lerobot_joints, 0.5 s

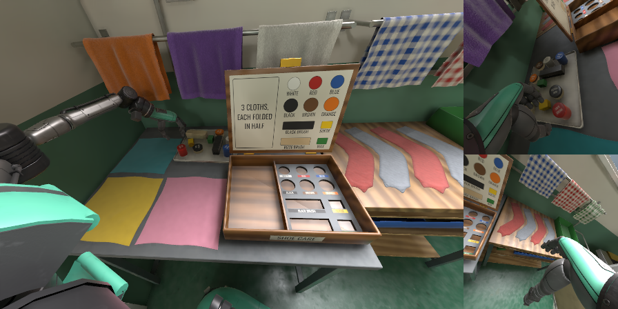R joints 50 113 -17 122 105 -69 24, 404 -377 340, 0 0 -100, 100 0 0, 96, tips 15 -12 123, 21 106 124, 4 106 125, -13 107 122, -28 104 102. L joints 80 78 -77 66 120 -61 -62, 527 530 104, 4 2 -100, -78 62 -2, 46, tips 15 -16 124, 21 -77 125, 4 -77 125, -12 -78 121, -28 -80 110. Torso joints 233. Base. Head 26 35. Camera 139 38 489, 65 36 -68, 43 -90 -6
{"right_j1.pos": 50.3, "right_j2.pos": 113.2, "right_j3.pos": -17.3, "right_j4.pos": 121.7, "right_j5.pos": 104.8, "right_j6.pos": -68.7, "right_j7.pos": 24.3, "right_grip.pos": 100, "right_thumb_x.pos": 14.9, "right_thumb_y.pos": -12.0, "right_thumb_z.pos": 123.1, "right_index_x.pos": 21.1, "right_index_y.pos": 105.6, "right_index_z.pos": 124.2, "right_middle_x.pos": 3.9, "right_middle_y.pos": 106.3, "right_middle_z.pos": 125.3, "right_ring_x.pos": -12.6, "right_ring_y.pos": 106.7, "right_ring_z.pos": 121.6, "right_little_x.pos": -28.2, "right_little_y.pos": 104.3, "right_little_z.pos": 102.2, "left_j1.pos": 80.0, "left_j2.pos": 78.4, "left_j3.pos": -76.9, "left_j4.pos": 66.0, "left_j5.pos": 120.4, "left_j6.pos": -60.8, "left_j7.pos": -62.2, "left_grip.pos": 48, "left_thumb_x.pos": 14.9, "left_thumb_y.pos": -16.4, "left_thumb_z.pos": 123.9, "left_index_x.pos": 21.4, "left_index_y.pos": -77.2, "left_index_z.pos": 125.0, "left_middle_x.pos": 4.3, "left_middle_y.pos": -77.3, "left_middle_z.pos": 125.3, "left_ring_x.pos": -12.5, "left_ring_y.pos": -77.8, "left_ring_z.pos": 121.4, "left_little_x.pos": -27.5, "left_little_y.pos": -80.0, "left_little_z.pos": 109.5, "t1.pos": 232.5, "forward.pos": 0.0, "left.pos": 0.0, "turn_left.pos": 0.0, "pan.pos": 25.8, "tilt.pos": 35.5}

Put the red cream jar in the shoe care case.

{"right_j1.pos": 50.3, "right_j2.pos": 113.3, "right_j3.pos": -17.4, "right_j4.pos": 121.7, "right_j5.pos": 104.8, "right_j6.pos": -68.7, "right_j7.pos": 24.3, "right_grip.pos": 100, "right_thumb_x.pos": 14.9, "right_thumb_y.pos": -12.0, "right_thumb_z.pos": 123.1, "right_index_x.pos": 21.1, "right_index_y.pos": 105.6, "right_index_z.pos": 124.3, "right_middle_x.pos": 3.9, "right_middle_y.pos": 106.3, "right_middle_z.pos": 125.3, "right_ring_x.pos": -12.6, "right_ring_y.pos": 106.7, "right_ring_z.pos": 121.6, "right_little_x.pos": -28.2, "right_little_y.pos": 104.3, "right_little_z.pos": 102.2, "left_j1.pos": 80.0, "left_j2.pos": 81.3, "left_j3.pos": -77.3, "left_j4.pos": 72.4, "left_j5.pos": 117.9, "left_j6.pos": -58.6, "left_j7.pos": -52.1, "left_grip.pos": 62, "left_thumb_x.pos": 14.9, "left_thumb_y.pos": -10.2, "left_thumb_z.pos": 123.9, "left_index_x.pos": 21.4, "left_index_y.pos": -83.4, "left_index_z.pos": 125.0, "left_middle_x.pos": 4.3, "left_middle_y.pos": -83.5, "left_middle_z.pos": 125.3, "left_ring_x.pos": -12.5, "left_ring_y.pos": -84.0, "left_ring_z.pos": 121.4, "left_little_x.pos": -27.5, "left_little_y.pos": -86.1, "left_little_z.pos": 109.5, "t1.pos": 232.5, "forward.pos": 0.0, "left.pos": 0.1, "turn_left.pos": 0.0, "pan.pos": 25.8, "tilt.pos": 35.4}
